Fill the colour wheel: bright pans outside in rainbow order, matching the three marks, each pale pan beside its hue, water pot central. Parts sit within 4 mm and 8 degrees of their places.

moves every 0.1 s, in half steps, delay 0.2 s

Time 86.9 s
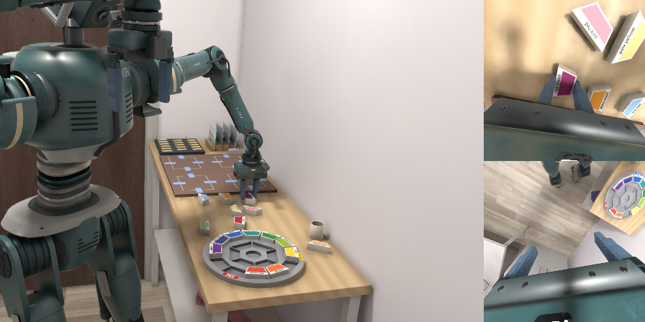C518 R459548462500600500555500583110e400507418 L519667647500600500405500469033e480549640

L497460486500510500500
L496462468500522500500
L490468444500540500500
L485476420500558500500
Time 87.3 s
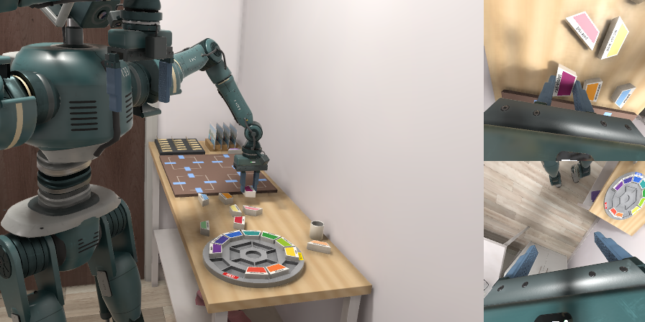C518 R459548462500600500555500583110e400507418 L519659645500600500403500474033e476544642

L482488394500576500500e498492499
L480496373500590500500e510506497
L478498366498598499500e519516495
L476500367497600501500
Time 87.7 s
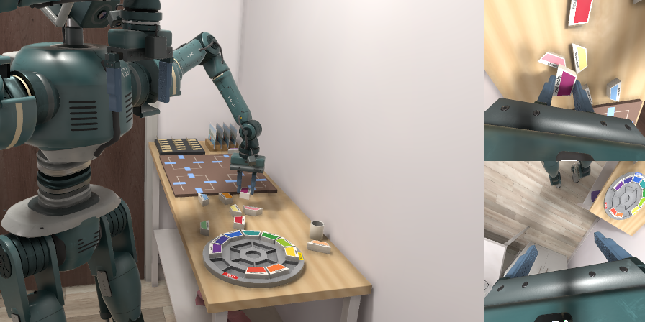C518 R459548462500600500555500583110e400507418 L515655626500600500402500522033e474539642

L478500366498598499500
L478500366500598500500
L478500366500598500500
L478500368498596499500
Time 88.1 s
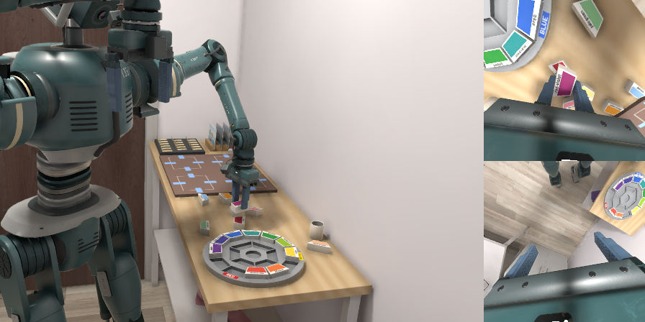C518 R459548462500600500555500583110e400507418 L510655596500600500444500583033e480545640

L478500368498596499500
L478498366498598499500
L478498366498598499500e567590424
L477500370500594500500
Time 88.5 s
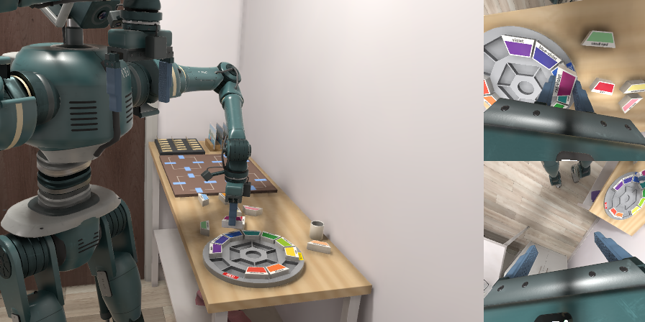C518 R459548462500600500555500583110e400507418 L505655567500600500515500599033e492561633

L481504387500584500500
L485508410500568500500
L489510437498546499500
L493510463498528499500
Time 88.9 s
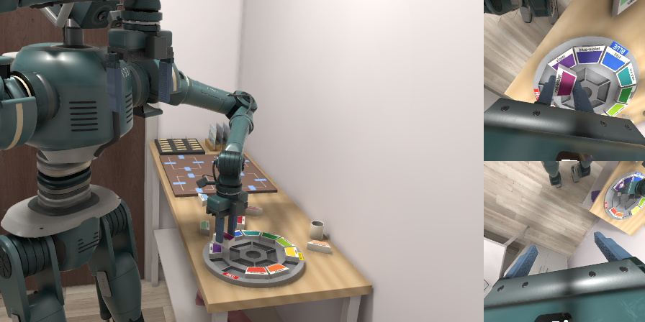C518 R459548462500600500555500583110e400507418 L501656541500600500573500568033e506579615

L496512483
L498512495
L500510500500500500500
L502508501
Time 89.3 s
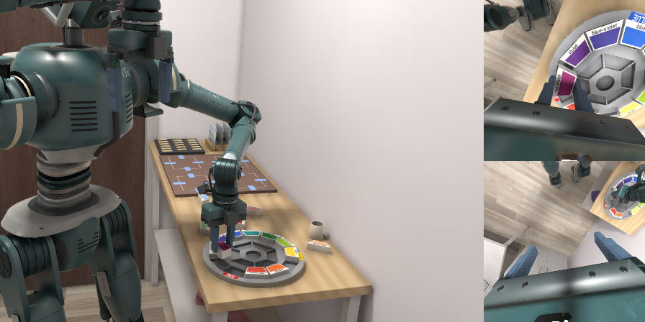C518 R459548462500600500555500583110e400507418 L500658533500600500584500554033e509585606

hold
hold
hold
L498506499
L499514497
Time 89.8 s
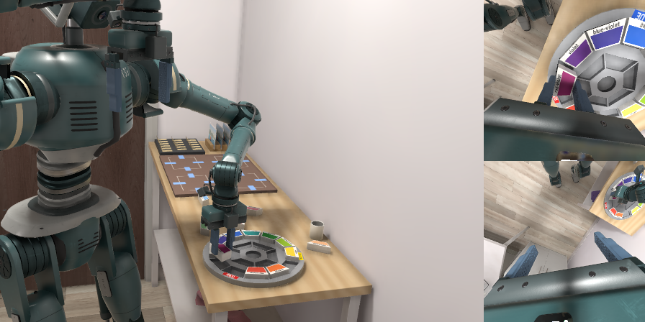C518 R459548462500600500555500583110e400507418 L500659533500600500584500554033e509585605

L499520497
L499522497500502500500
L500520500
L500518500
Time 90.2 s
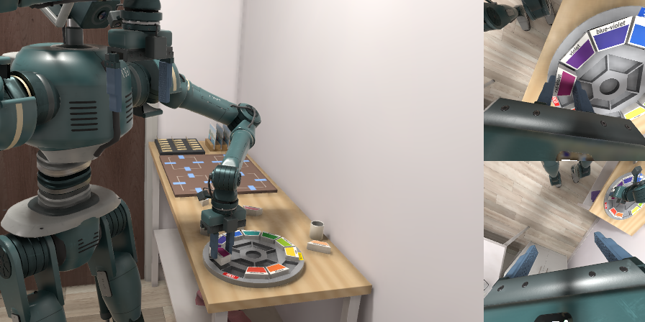C518 R459548462500600500555500583110e400507418 L500663533500600500585500553033e509587605

L500514500
L500510500
hold
hold
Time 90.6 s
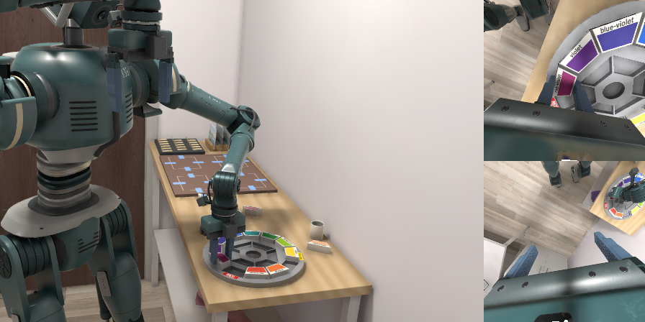C518 R459548462500600500555500583110e400507418 L500666533500600500585500553033e508588604

L500502500499500502510
L500500500499500502509
hold
hold
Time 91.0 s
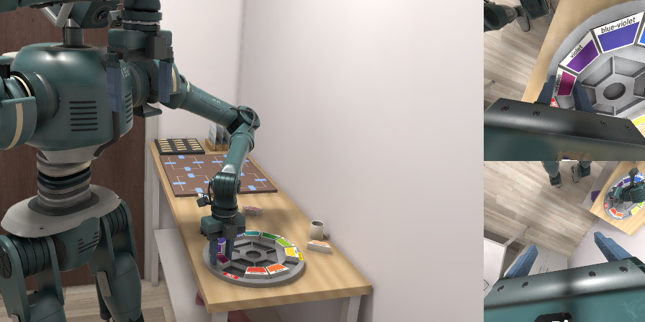C518 R459548462500600500555500583110e400507418 L500667533500600500585500553039e508588604

L500498500
L500492500
L502484501
L502476501
L499472502500498500500
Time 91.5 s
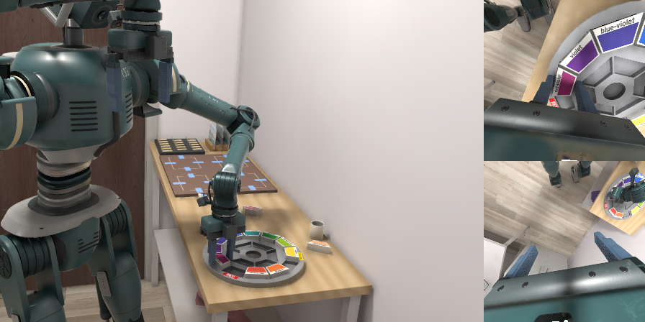C518 R459548462500600500555500583110e400507418 L500666533499600500585501553042e508588604

L499470513500488500500
L501472530500476500500
L499484556500458500500
L498496579502440501500
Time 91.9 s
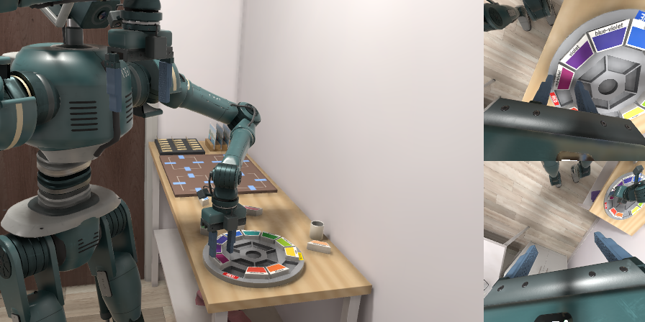C518 R459548462500600500555500583110e400507418 L500660534500600500583500556042e509585606

L499500605502420501500
L500500623500404500500
L501502632500398500500
L501502632502396501500
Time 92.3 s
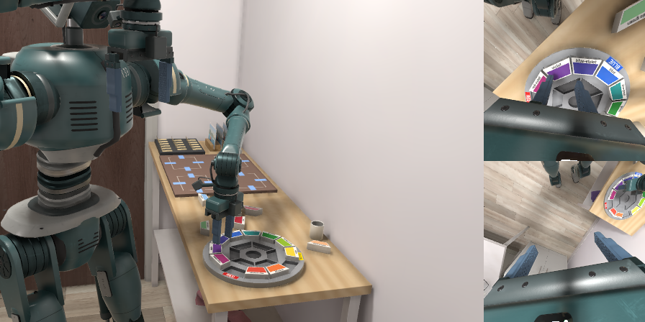C518 R459548462500600500555500583110e400507418 L500658551500600500551500586042e502576621

L499500631501396503500
L499500631499398502500
L500500634502398501500e442416526
L501500632502398501500e445434519
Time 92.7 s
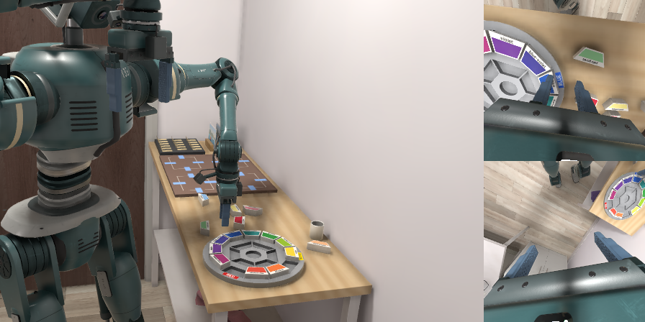C518 R459548462500600500555500583110e400507418 L500658580500600500476500597042e488555636

L502502630500398500500
L501502632502398501500
L501500632502398501500
L500500629502400501500e473480504
